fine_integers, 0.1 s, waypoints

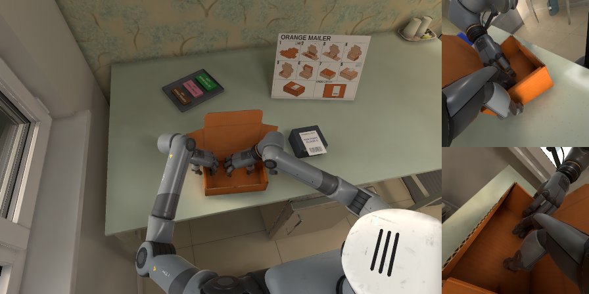R 526 46 1019, 5 -1 -100, 20 98 0, 62, tips 17 9 124, 27 86 125, 6 88 124, -16 89 121. L 548 184 1039, 0 0 -100, 11 99 0, 26, tips 17 -29 122, 26 -72 124, 6 -72 125, -15 -73 121. Base. Camera 78 243 1938, 53 -14 -84, -23 -97 2
52610,4597,101902,3158,30786,-7,6161,1673,918,12359,2716,8622,12453,560,8837,12449,-1634,8875,12080,54775,18441,103850,1738,31345,-15,2640,1747,-2901,12223,2580,-7183,12426,560,-7201,12475,-1494,-7325,12080,0,0,0

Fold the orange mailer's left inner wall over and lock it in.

52601,4513,101072,3098,30813,55,6626,1670,514,12360,2718,8743,12460,560,8788,12453,-1610,8897,12080,55007,18523,103834,1721,31339,50,2100,1746,-3141,12217,2580,-6828,12426,560,-6771,12378,-1502,-7312,12082,0,1,2
